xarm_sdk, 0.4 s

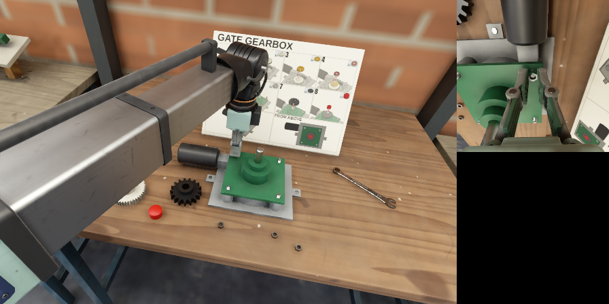R 794 111 69, 0 0 -100, 86 52 0, 12. Base. Camera 384 -172 512, 59 44 -68, 64 -76 6
arm.set_servo_cartesian([794.3, 110.9, 69.3, -179.9, -0.1, 121.2])
arm.set_gripper_position(109)
base.move(0.0, 0.0, 0.0)

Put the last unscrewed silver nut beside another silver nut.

arm.set_servo_cartesian([790.6, 107.1, 103.2, -179.9, -0.1, 119.2])
arm.set_gripper_position(4)
